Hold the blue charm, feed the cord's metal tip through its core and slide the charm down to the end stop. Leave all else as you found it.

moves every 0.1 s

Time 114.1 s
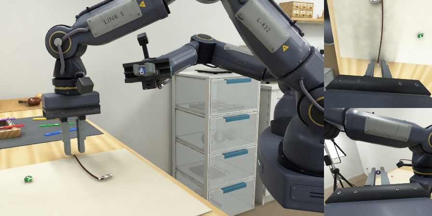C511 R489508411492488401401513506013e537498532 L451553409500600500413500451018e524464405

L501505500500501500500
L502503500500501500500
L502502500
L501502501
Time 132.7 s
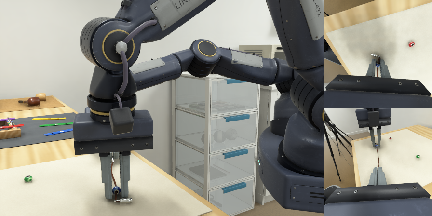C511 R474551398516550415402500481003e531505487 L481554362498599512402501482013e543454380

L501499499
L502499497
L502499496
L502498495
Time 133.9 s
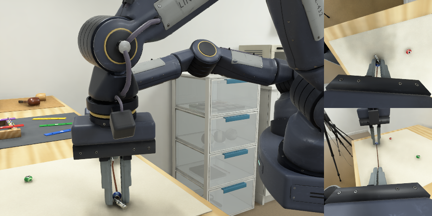C511 R474551398516550415402500481003e531505487 L482554357498599512402501482013e543454379

L502499498
L502499498
L501499498
L501499497
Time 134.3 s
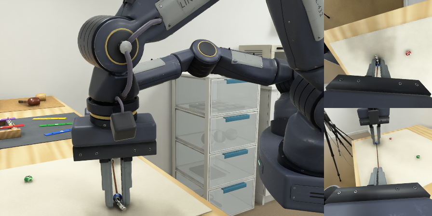C511 R474551398516550415402500481003e531506487 L482554356498599512402501482013e543455378

L502499497
R501499501 L501499501
R501499501
hold
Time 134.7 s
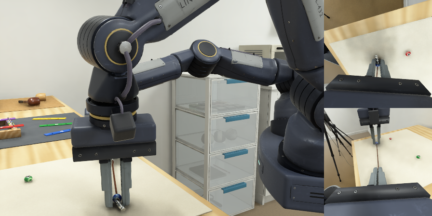C511 R474551398516550415402500481003e531506487 L482554356498599512402501482013e543455378

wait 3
L501498500
L501498501
hold
L501499502
L501499502500500500512
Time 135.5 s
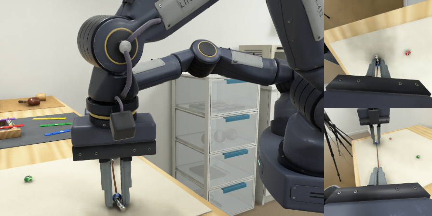C511 R474551398516550415402500481003e531506487 L482554356498599512402501482013e543455379

hold
hold
hold
hold
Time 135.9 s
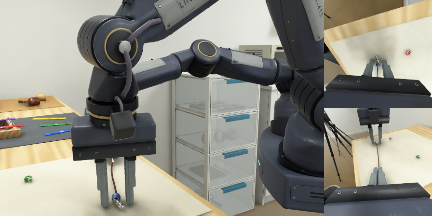C511 R474551398516550415402500481003e531506487 L482554356499599512402501482025e543455379

hold
hold
L502499499499500500500
L502499496497500500500
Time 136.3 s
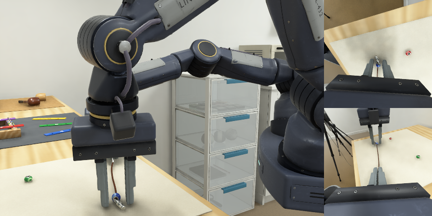C511 R474551398516550415402500481003e531506487 L482554356499599512402501482025e543455379

L502499493496500500500
L503499491495500500500
L503500493496500500500
L502500497498500499500
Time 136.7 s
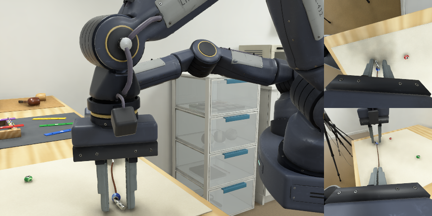C511 R474551398516550415402500481003e531506487 L483555353499600506402500482025e543454379

hold
hold
hold
L501498500500500501481
hold
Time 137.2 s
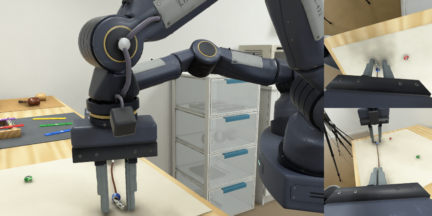C511 R474551398516550415402500481003e531506487 L483555352499600505402500482025e543454379

L501499501500500500500
hold
hold
hold
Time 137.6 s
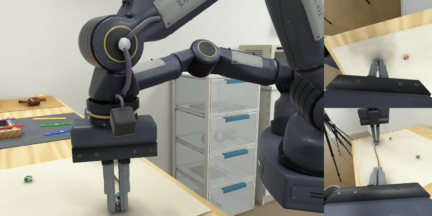C511 R474551398516550415402500481003e531506487 L483555352499600505402500482006e543454379

L501499500500501500500
L501499500500503500500
L501499499500507501500
L500499498500510501500
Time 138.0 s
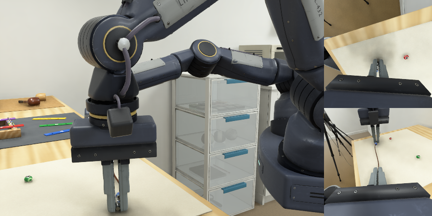C511 R474551398516550415402500481003e531506487 L483555352499600505401500487006e543455379

L500499498499510501500
L500499499499507500500
L501498501500503500500
L500499502
